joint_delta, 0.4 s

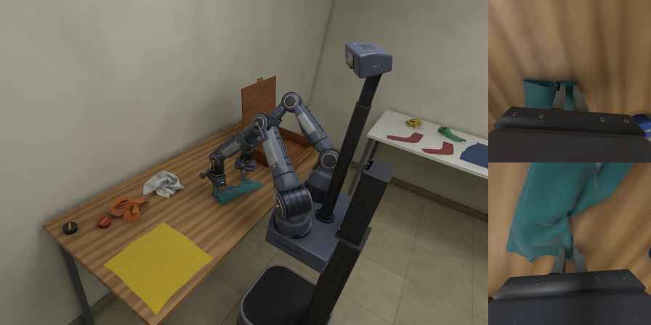R joints -3 56 7 97 -44 39 -72, 481 -116 13, 0 -1 -100, 90 45 0, 14. L joints -39 71 -44 87 34 42 -120, 516 89 13, 0 0 -100, 94 -35 0, 14. Torso joints 593. Base. Camera -204 1045 1006, 43 -72 -55, -82 -57 11

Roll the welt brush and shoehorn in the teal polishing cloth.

R505497499509498489500491 L500500502506500495499491 B500500500
